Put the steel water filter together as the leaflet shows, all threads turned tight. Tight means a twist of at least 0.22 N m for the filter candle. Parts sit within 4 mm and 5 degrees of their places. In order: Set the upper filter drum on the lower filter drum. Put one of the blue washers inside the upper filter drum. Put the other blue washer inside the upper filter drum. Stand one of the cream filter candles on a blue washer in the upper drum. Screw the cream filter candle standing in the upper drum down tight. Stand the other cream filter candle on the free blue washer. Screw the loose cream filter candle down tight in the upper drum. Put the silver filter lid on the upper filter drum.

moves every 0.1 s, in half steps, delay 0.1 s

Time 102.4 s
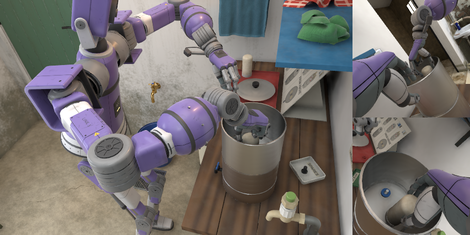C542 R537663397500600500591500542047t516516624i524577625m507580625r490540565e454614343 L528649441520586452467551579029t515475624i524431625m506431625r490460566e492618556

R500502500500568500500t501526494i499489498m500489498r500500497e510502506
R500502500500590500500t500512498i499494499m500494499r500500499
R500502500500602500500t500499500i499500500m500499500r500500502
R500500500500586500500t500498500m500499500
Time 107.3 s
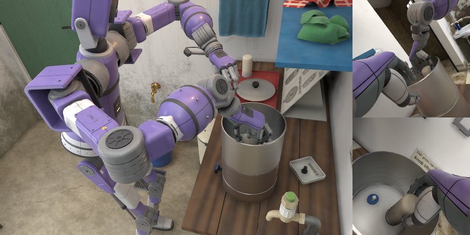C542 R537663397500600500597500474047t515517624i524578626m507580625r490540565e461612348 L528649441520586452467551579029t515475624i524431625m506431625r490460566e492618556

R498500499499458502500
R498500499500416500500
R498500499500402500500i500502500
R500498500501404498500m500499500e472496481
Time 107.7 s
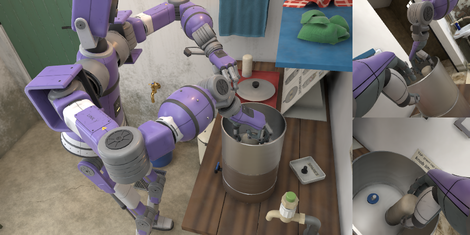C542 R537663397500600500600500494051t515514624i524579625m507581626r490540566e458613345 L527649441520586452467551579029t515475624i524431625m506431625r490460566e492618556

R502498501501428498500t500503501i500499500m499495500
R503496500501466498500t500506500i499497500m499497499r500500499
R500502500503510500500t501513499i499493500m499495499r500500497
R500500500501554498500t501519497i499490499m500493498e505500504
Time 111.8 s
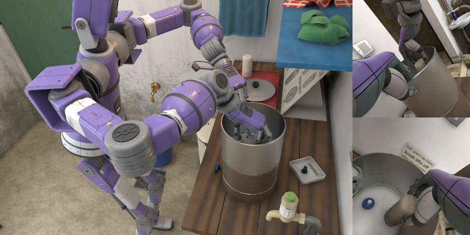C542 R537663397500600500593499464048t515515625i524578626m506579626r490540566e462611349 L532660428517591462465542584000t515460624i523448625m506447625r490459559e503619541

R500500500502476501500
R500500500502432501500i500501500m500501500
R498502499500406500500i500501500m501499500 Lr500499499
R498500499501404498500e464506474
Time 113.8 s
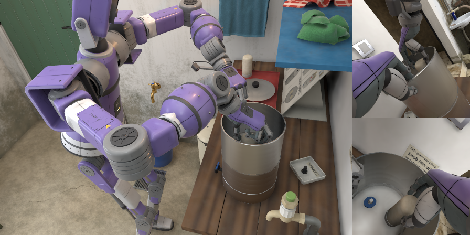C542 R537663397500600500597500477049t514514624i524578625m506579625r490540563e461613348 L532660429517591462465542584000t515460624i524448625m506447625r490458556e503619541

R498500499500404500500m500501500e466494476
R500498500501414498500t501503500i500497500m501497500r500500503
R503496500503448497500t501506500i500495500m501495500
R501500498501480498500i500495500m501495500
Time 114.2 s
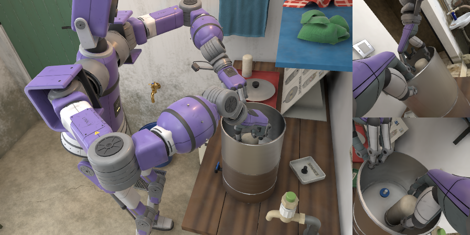C542 R537663397500600500591500541049t515514624i524578625m506579625r490540565e454613343 L532660429517591462465542584000t515460624i524448625m506447625r490458556e503619541

R500500500t499500500i500496500m500495500 Lt503482493r500499499
R500500500500506500500t500515498i499493499m500493498r500500499
R499502502500538500500t502532492i498485497m499486496r500500497
R497502500500570500500t504544485i498480495m499481493e512498508
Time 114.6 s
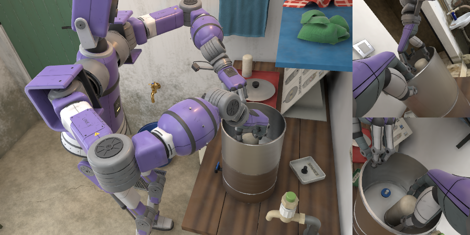C542 R537663397500600500592500540045t515516624i524575625m506576625r490541566e454614343 L532660428517591462465542584000t515460624i524448625m506447625r490457555e503619541

R500500500500590500500t504540487i498481495m499482494r500500497
R500500500502602501500t503538488i498480495m500481494r500500497
R501500498500584500500t501519496i499490498m500490497r500500499
R500500500500542500500t500499500i499500500m500499500r500500502
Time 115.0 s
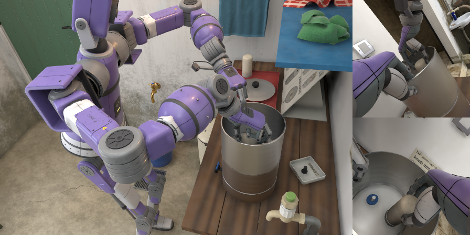C542 R537663397500600500597500474043t515517624i524575625m506576625r490541561e459613347 L532660428517591462465542584000t515460624i524448625m506447625r490457555e503619541

R500500500500512500500i499501500m500501500
Rt500499500i500502500m500501500
R498500499500476500500t501499500i500502500m500502500
R498500499500432500500t501498500i500503500m500502500
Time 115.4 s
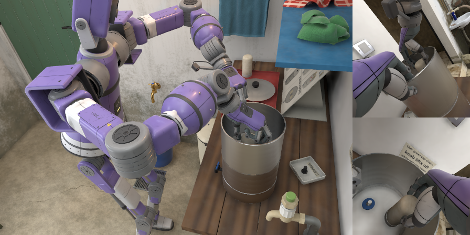C542 R537663397500600500594500466048t515515624i524577625m506578625r490541564e462612349 L532660429517591462465542584000t515460624i524448625m506447625r490457555e503619541

R498500499500406500500m500502500
R498500499500404500500t500499500i500502500e466500476
R500498500501416498500t499504500i500497500m500497500r500500502
R503496500501446498500t499506500i500495500m500495500
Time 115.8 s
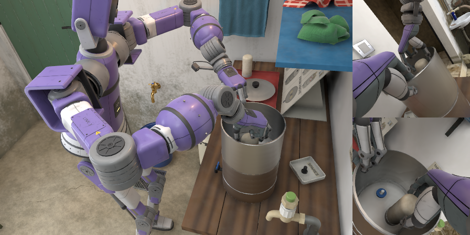C542 R536663397500600499596501529052t516513624i524580625m506580625r490541564e455613343 L532660428517591462465542584000t515460624i524448625m506447625r490457555e503619541

Ri500495500m500495500
Rt500501500i500499500m500499500
R500500500500504500500t501517497i499492499m500492498r500500499
R500500500500522500500t502533491i498484497m500485495r500500497
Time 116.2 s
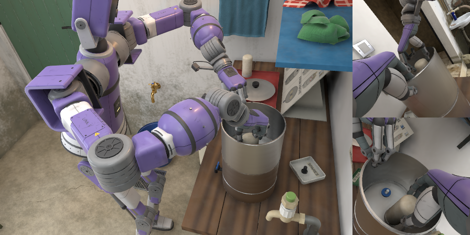C542 R537663397500600500590500543046t515515625i524576626m506577626r490541566e454614343 L532660429517591462465542584000t515460624i524448625m506447625r490457555e503619541

R500500500500544500500t503542485i498479495m500480493
R500500500501554498500t504538488i498481496m499482494r500500497
R500500500501556498500t504536489m499481494r500500497
R500500500500556500500t504532491i497484496m499484495
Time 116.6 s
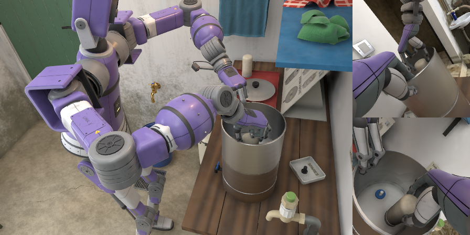C542 R537663397501600500599499514043t514518624i525575626m506577625r490541562e455613343 L532660429517591462465542584000t515460624i524448625m506447625r490457555e503619541

R500500500499554502500t504526494i498487497m500487496r500500497
R501500498500556500500t505520496i498490498m500489497e529486525
R500500497500554500500t507517497i498492499m500491498r500501497
R500500497500534500500t509515498i498494499m499492498
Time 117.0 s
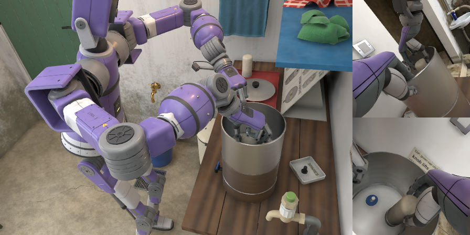C542 R537663397500600500597500474044t510517624i525574625m507577625r490541559e460611347 L533660428517591462465542584000t515460624i524448625m506447625r490457555e503619541

R498500499500514500500t511515498i498495499r500501498 Lt504483493i497508496m499510494
Rt512517498i498494499m499491498r500501499
R498500499t508522496i498492499m499489498r500501499
Rt506526494i498489498m499487497
Rt504514498i499494499m499493498
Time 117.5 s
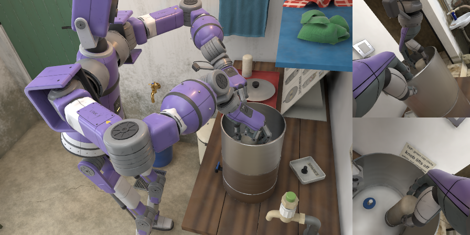C542 R537663397500600500594500465043t514517624i525574625m506577625r490543556e462610349 L533660428517591462465542584000t515460624i523448625m506446625r490457555e503619541

Rt500501500i500499500m500499500
Rt500499500i500501500m500501500 L497498500
Rt500498500i500502500m500502500
Ri500503500m500502500
R500500500t501498500i500503500m500503500
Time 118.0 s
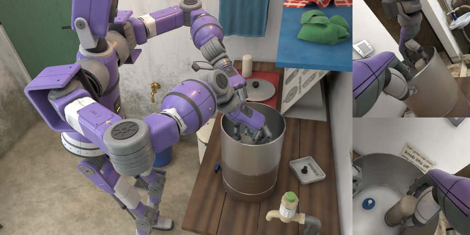C542 R537663397500600500593500464048t514514624i525576626m506579626r490543556e462610349 L532660428517591462465542584000t515460624i523448625m506447625r490457555e503619541

Rt501497500m500502500
Rt500498500i499503500m500501500r500499501
Rt500500499r500499505
R500500500500488500500t500501500r500499505
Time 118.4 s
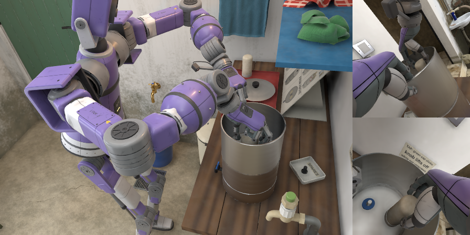C542 R537663397500600500593500464053t515512624i525579626m506581626r490542557e462610349 L532660428517591462465542584000t515460624i523448625m506447625r490457555e503619541

R500500500500462500500r500499506
R500500500500442500500t500501500r500499505
R498500499500436500500r500499504
R500498500501448498500t500505500i500495500m500495500r500500503
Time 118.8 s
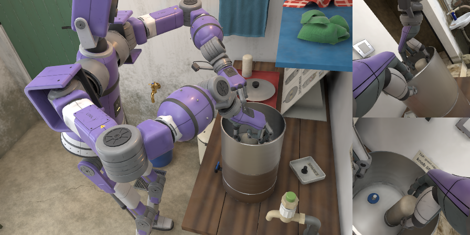C542 R537663397500600500600500494052t515513624i524580626m506581626r490540564e458611346 L532660428517591462465542584000t515460624i523448625m506447625r490457555e503619541

R500498500501472498500t500505500
Rt500500501i500495500m500495500
Rt500506500i499497500m500497499
R500500500500512500500t501524495i498490498m500489497r500500497
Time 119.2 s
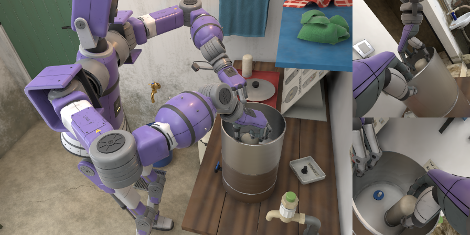C542 R537663397501600500599499512047t515514625i524576626m506577626r490541566e455612344 L532660428517591462465542584000t515460624i523448625m506447625r490457555e503619541

R500502500500538500500t503539488i498482496m499482494
R500500500500558500500t504541486i498481495m499480493r500500497
R501500498499566502500t507538488i498481495m499479493r500500497
R501500496499556502500t511533491i497485497m499482495e530486526 Lt503484493i499508497m499511493
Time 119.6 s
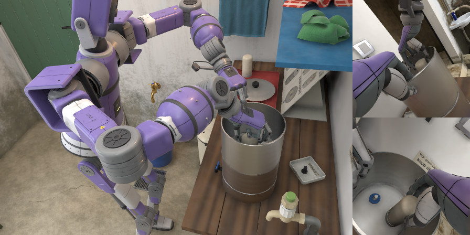C542 R537663398500600500599500483042t508518624i525573625m507577625r490541563e458612346 L533660428517591462465542584000t515459623i523448625m506446625r490457555e503619541

R500500494500532500500t514528493i497489498m498485496r500500497
R500500494t517522496i497494499m498488497r500500497
Rt518516498i498497499m498491498
Rt514513499i498497500m498493499r500501497
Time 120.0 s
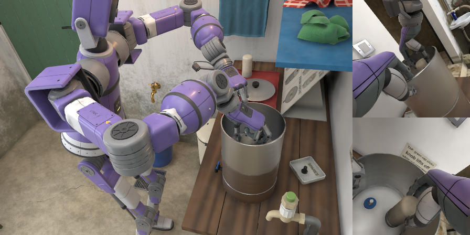C542 R537663397500600500594500465043t508516624i525573625m507576625r490541559e462610349 L533660428517591462465542584000t514460623i524449625m504446625r490457555e503619541

Rt506507500i499497500m499497500r500500499
Rt497501500i500498500m501500500r500500501
Rt496500500i500499500m501501500
Rt497500500i500501500m501502500
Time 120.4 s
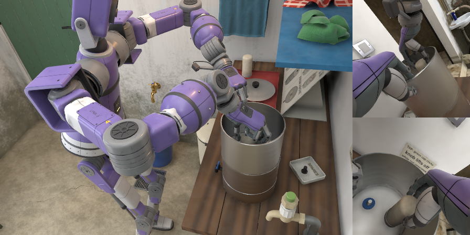C542 R537663397500600500594500465046t509514624i525574626m507576626r490541558e462610349 L532660429517591462465542584000t514460623i524449625m504447624r490457555e503619541

Rt499499500i500502500m500503500
Rt499498499i500502499
Rt502496499i500505499m500505499r500499503
Rt505498500i499504500m500502500r500499505
Rt506501501m499500500r500500505
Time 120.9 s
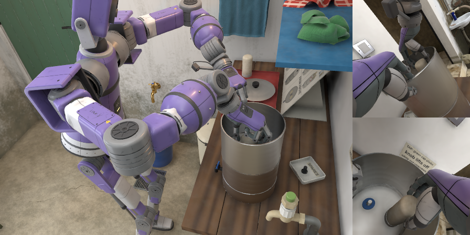C542 R537663397500600500593500464052t508511624i525577625m507580625r490541560e462610349 L532660428516591462465542584000t514460623i524449625m504447624r490457555e503619541

R500500500500482500500r500500504
R500500500500444500500t503502500
R498500499500414500500
R498500499500404500500
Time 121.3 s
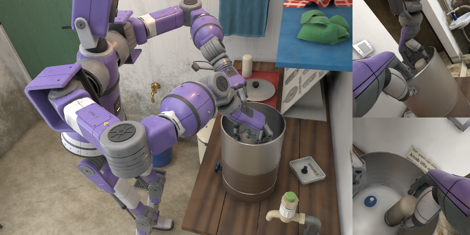C542 R537663397500600500598500481053t514512625i524580625m506581625r490540565e459611347 L532660429517591462465542584000t514460623i524449625m504447624r490457555e503619541

R501498498501420498500t500504500i500495500m500495500
R503496500501456498500t500505500
R500500500501486498500i500495500m500495500
R500500500t501512498i499495499m500495498
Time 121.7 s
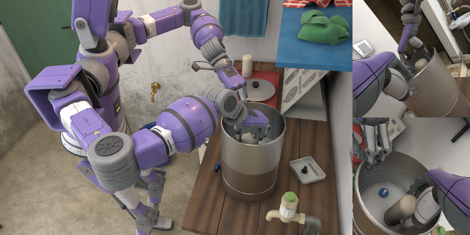C542 R537663397500600500594500534047t515514624i524577625m506577626r490540566e454613343 L532660428517591462465542584000t514460623i524449625m504447624r490457555e503619541

R500500500500510500500t502528494i499487498m500488496r500500497
R500500500500534500500t504542486i498480495m500480493
R500498500500556500500t504540487r500500497
R500500500500566500500t507539487i497480495m499479493r500500497 Lt504483494i497508497m501511495
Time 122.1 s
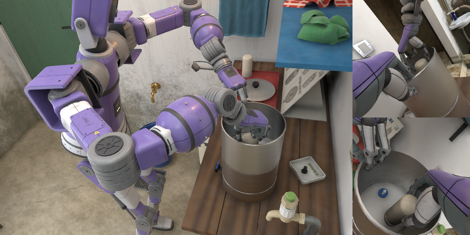C542 R537663397500600500597500525043t512517624i525575625m507576625r490540563e454613343 L532660428517591462465542584000t514460623i524449625m504447624r490457555e503619541

R501500496500566500500t511536490i497484497m498481495e529486522
R502498494500568500500t517531493i497488498m498484496r500500497
R500498497499560502500t520523496i497492498m498489497r500501497
R500498500497536500500t520517498i497495499m498492498
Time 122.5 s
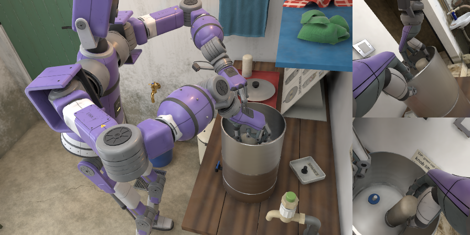C542 R537663397500600501598500479041t503517623i526572625m507575625r490540560e459610347 L533660428517591462465542584000t514460624i523448625m504446625r490457555e504619541

Rt517512499i497495499m499496499r500501498
Rt514508500i498496499m500499500r500501498
Rt512507500r500501499
Rt507505500i499497500m500499500
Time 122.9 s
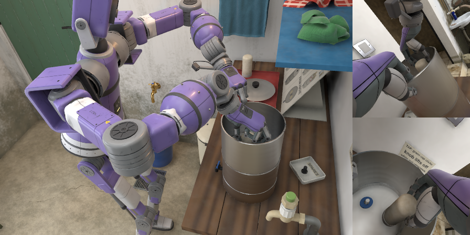C542 R537663396500600499593499464042t507517624i524575625m506573625r490542557e462610349 L533660429517591462465542584000t513461624i522449625m504448625r490457555e503619541

Rt500502500i500499500r500500501
Rt498500500i501500500m500499500r500499501
Rt499499500i500501500m500500499
Rt500499500i500501500m500501500
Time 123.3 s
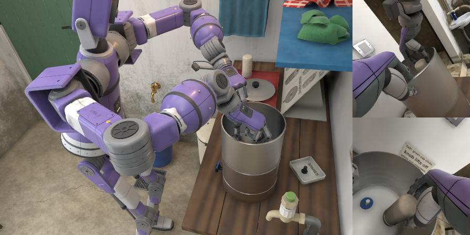C542 R537663396501600499593499464045t507516624i524577626m505575625r490542557e462610349 L532660429517591462465542584000t514461624i522449625m504448625r490457555e503619541

Rt500498500i500502500m500502500
Rt503496500i500504500m500504500r500500502
Rt506498501m501504500r500499505
Rt506499501i499501500m501504500r500499506
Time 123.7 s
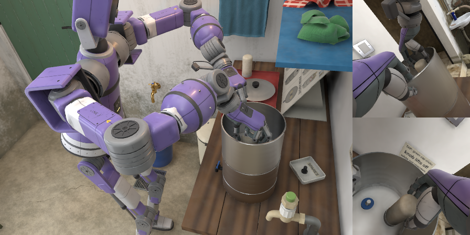C542 R537663397500600500593499464052t508513624i524580626m505579625r490541559e462610350 L532660429517591462465542584000t514461624i522449625m504448625r490457555e503619541

R500494500t505501500m501501500r500499505 Lt502489496i499504498m501506496
R498480499r500500503 Lt500498500i500501500m500501500
R492464493501498498500r500500502 Lt500501500i500499500m500499500
R479448482498494496500t501500500 Lt500502500i500499500m499499500
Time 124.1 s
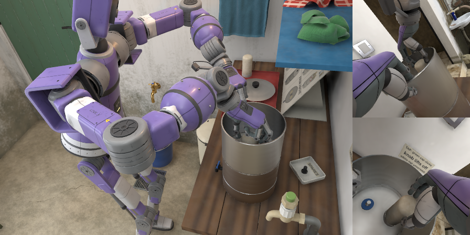C542 R537660397500600500593499464052t514513624i523581626m506581625r490540565e462609350 L532659428517591462465542584000t514462624i523448625m505447626r490457555e503619541

R464442469498490493500t501504500i500496500m500496500r500500501 Lt500502499i500498499m499498499
R448444456496486489500t501505500i500495500m500495500 Lt500502500i500498500m499498500
R435450444496482486500t501501500i500499500m500499500 L500500500t501507500i500491500m500492500r500501503
R424456435497478485500t500506500i500497500m500497500r500500499 Lt501511500i500487500m501488500r500503506
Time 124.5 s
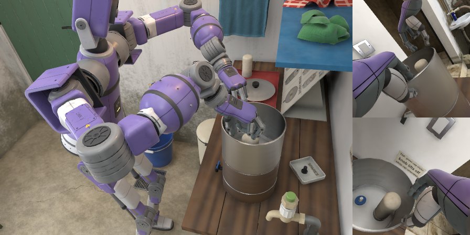C542 R528649389507600498596492472045t515517624i523577626m506577625r490540566e452605342 L532659428517591461465542584005t514465624i523445625m504444625r490457555e503619541

R420464431497478485500t500499500i500499500m500499500r500501500e367516449 L500494500497500500500t501508500i501489500m502490500r500502507
R420468431496478483500t500506499i500495499m500496499r500500499e357518461 L499486502491500498500r500501506
R420468431496478483500t500499500i500499500m500499500r500500501e349530473 L499476504487500494500m501498500r500500504
R420470431499480483500 L499470507485500493500r500500503
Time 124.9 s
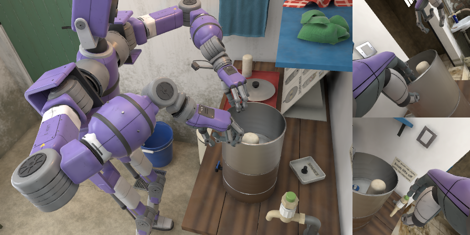C542 R511640374521598497597479489039t515520624i523574625m506574625r490540565e423608331 L532657428518589457466546582026t515474624i524433625m506433625r490459564e503619542

R427476438499482486500 L503472518487496494500t500504500i500496500m500496500
R444482452499486489500m500501500 L512478544496490499500t500509500i500490500m500491500
R466488469501490493500 L520492569503486503500t500514500i500486500m500486500
R485494484 L524504589507482504500t500517500i500484500m500484500
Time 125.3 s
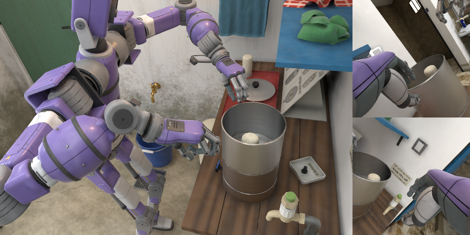C542 R498636362531595500595469501042t515518624i523575626m506575625r490540566e396617331 L534652435522585453463552577039t515480624i524426625m506426625r490459566e499621548

L526516596509480505500t500513500i500488500m500488500
L529522598510478506500
L529526598510478506500
L526528596510480506500
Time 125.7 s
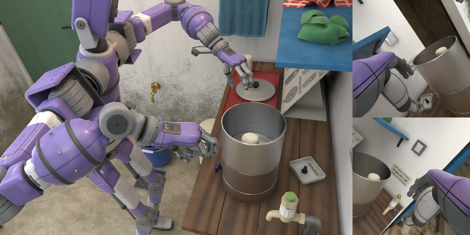C542 R497635361531595501595469502042t515518624i523575626m506575625r490540566e392618332 L540655456526589463450545574068t515495624i524412625m506412625r490459566e488619560

L526530596509480508500
L527530594509480508500
L527530597509480508500
L527530597508480507500
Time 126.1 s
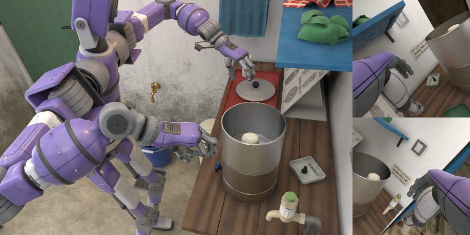C542 R497635361531595501595469502042t515518624i523575626m506575625r490540566e392618332 L546662478526593472437538568069t515495624i524411625m506411625r490459566e477620568

L527530594508478507500
L529530598509478508500
L529530596508480509500
L529532598506480508500
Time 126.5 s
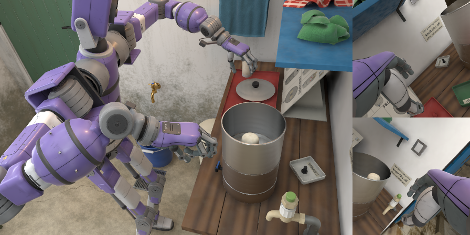C542 R497635361531595501595469502042t515518624i523575626m506575625r490540566e392618332 L551669499524595482425530559069t515495624i524411625m506411625r490459566e469620572

L529532598506478508500
L527530597506478508500
L527528594506480508500
L529530596505480510500
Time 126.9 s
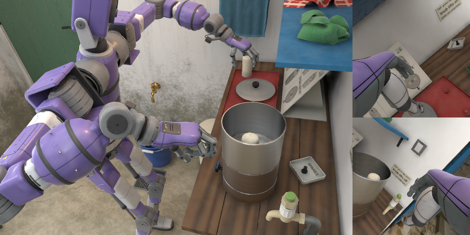C542 R497635361531595501595469502042t515518624i523575626m506575625r490540566e392618332 L557675520520597489415523547069t515495624i524411625m506411625r490459566e464620574

L530530597505480510500
L529532598505480510500
L527530597505480510500
L527530597505478510500
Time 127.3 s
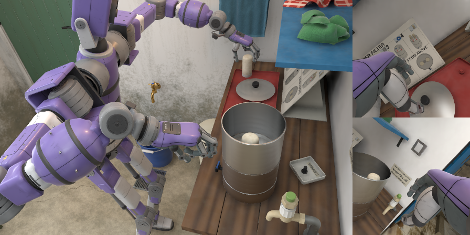C542 R497635361531595501595469502042t515518624i523575626m506575625r490540566e392618332 L563682542514599494407515535069t515495624i524411625m506411625r490459566e465621574

L529532598505478510500e530502489
L529532598504478511500e536502483
L530528597503480508500e541504480
L527532594503480508500
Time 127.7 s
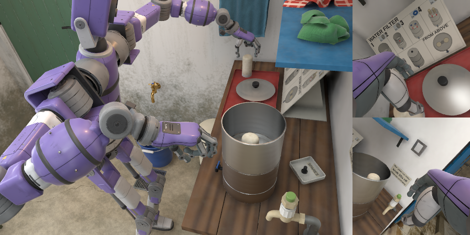C542 R497635361531595501595469502042t515518624i523575626m506575625r490540566e392618332 L569689563506600498402507520069t515495624i524411625m506411625r490459566e471621571

L525526587503482508500
L519520567502486507500
L513514543502490504500
L507508519
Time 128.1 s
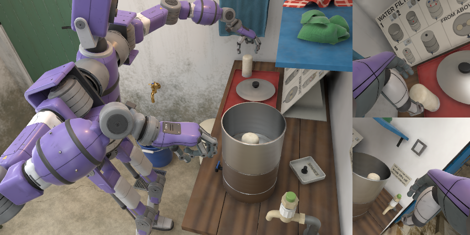C542 R497635361531595501595469502042t515518624i523575626m506575625r490540566e392618332 L573694579501600500400501508069t515495624i524411625m506411625r490459566e480624565

L502502507502498501500
hold
L500500500
hold
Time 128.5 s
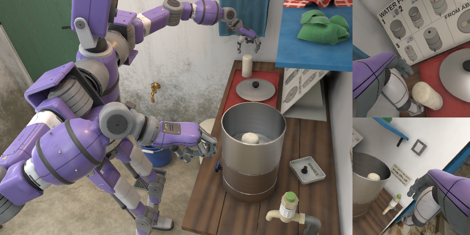C542 R497635361531595501595469502042t515518624i523575626m506575625r490540566e392618332 L574695581500600500400500507069t515495624i524411625m506411625r490459566e483626564

L500504500
L500512500
L500524500
L500534500
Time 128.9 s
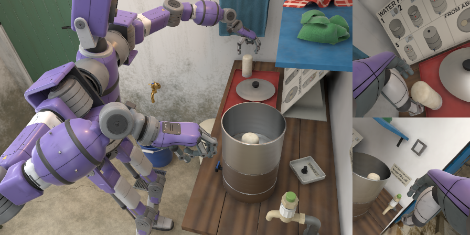C542 R497635361531595501595469502042t515518624i523575626m506575625r490540566e392618332 L574696581500600500400500507069t515495624i524411625m506411625r490459566e483626563

L501536498
L503530500
L500522500
L500510500
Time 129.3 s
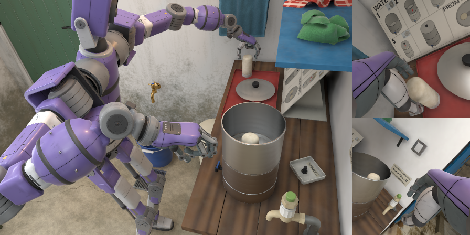C542 R497635361531595501595469502042t515518624i523575626m506575625r490540566e392618332 L574703581500600500400500507069t515495624i524411625m506411625r490459566e485630561

hold
L500500500
Lt500494500i500506500m500504500
Lt500488500i500511500m500510500
Lt500487500i500513500m500512500
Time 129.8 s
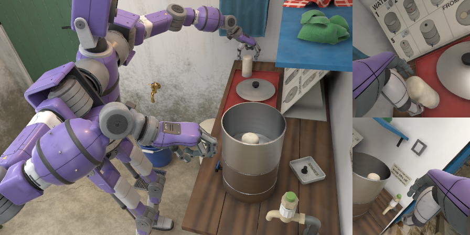C542 R497635361531595501595469502042t515518624i523575626m506575625r490540566e392618332 L574704581500600500400500507066t515494624i524413625m506412625r490459566e485631561

Lt500489500i500511500m500512500
Li500502500m500502499
Lt502477495i499509498m500507497r500500498
Lt504461488i498517496m500514495r500500497
